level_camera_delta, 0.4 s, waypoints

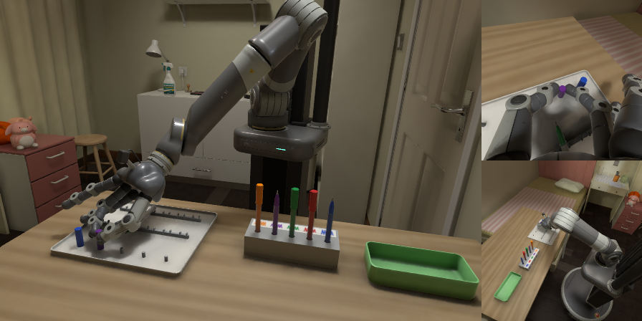R -282 361 589, -53 58 -62, -78 -4 63, 8, tips 0 -16 175, 30 113 166, 0 15 178, -30 111 168. Camera 406, 1 32 95, 100 -2 0

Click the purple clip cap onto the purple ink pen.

R500494500500500500492t500511495i500487508m500483493r500497501
